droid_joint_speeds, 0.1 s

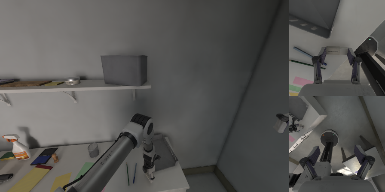R joints 157 0 71 0 -86 0, 565 -248 642, 0 0 -100, 0 -100 0, 96. L joints 103 0 91 -1 -11 -24, 541 248 50, 0 0 -100, -42 -91 0, 61. Torso joints 806. Camera 138 47 858, 80 47 -36, 51 -86 0

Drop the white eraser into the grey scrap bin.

[0.00, 0.00, 0.00, 0.00, 0.00, 0.00, 0.00, 0.56, -0.02, 0.29, -0.13, -0.20, 0.20, 0.47, 0.000]
